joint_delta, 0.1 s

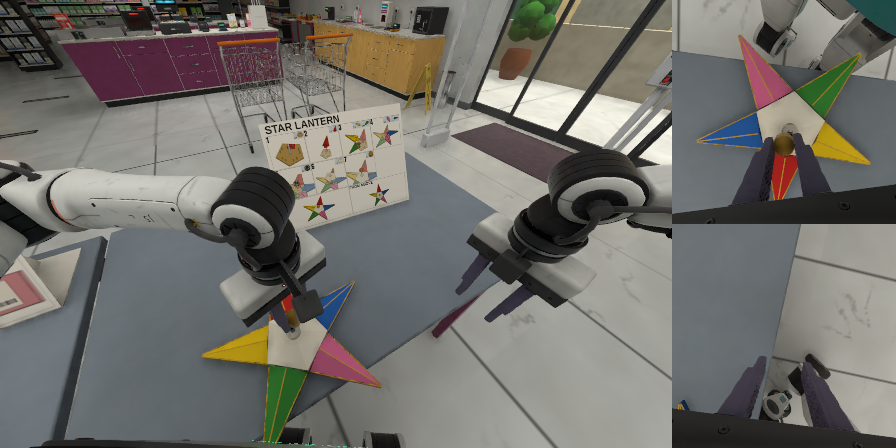R joints 114 62 -116 129 -84 80 -61, 350 -251 97, 0 0 -100, -82 -58 0, 50. L joints 85 31 -85 129 -91 95 144, 307 87 93, 0 0 -100, -73 69 0, 27. Torso joints 324. Base. Camera 151 4 494, 70 3 -72, 4 -100 0

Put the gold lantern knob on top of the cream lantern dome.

L499476502515502504669488 B500500500
